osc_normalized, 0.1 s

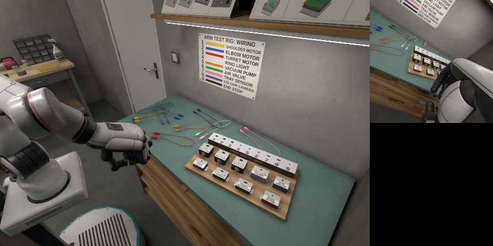R 399 -320 291, 0 0 -100, 100 0 0, 11, tips 24 43 155, 25 89 157, 9 62 105, -14 57 94, -30 55 85. Base. Camera 362 -752 731, 38 70 -60, 85 -52 -7

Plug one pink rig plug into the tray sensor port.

[0.000, 0.000, 0.000, 0.000, 0.000, 0.000, 0.89, 0.006, 0.018, -0.013, 0.007, -0.026, -0.011, 0.001, -0.002, -0.008, 0.004, 0.008, -0.016, 0.000, 0.000, 0.000, 0.000, 0.000, 0.000]
